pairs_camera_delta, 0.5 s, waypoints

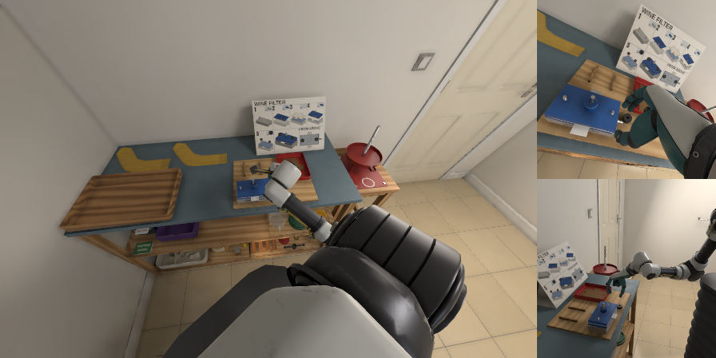R 11 13 775, -19 58 79, 5 -80 60, 46, tips 15 16 124, 23 77 125, 6 77 125, -10 40 66, -22 39 60. Base. Head -41 50. Camera 1539, 0 -64 -77

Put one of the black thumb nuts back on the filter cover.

position x=+35 y=+16 z=+7 rotation rx=-1.7 ry=-2.2 rz=-19.2 grip=+1 thumb thumb_x=+0 thumb_y=+0 thumb_z=+0 middle middle_x=+0 middle_y=+0 middle_z=+0 ring ring_x=+0 ring_y=+0 ring_z=+0 little little_x=+0 little_y=+0 little_z=+0 | base forward=+0 left=+0 turn_left=+0.0
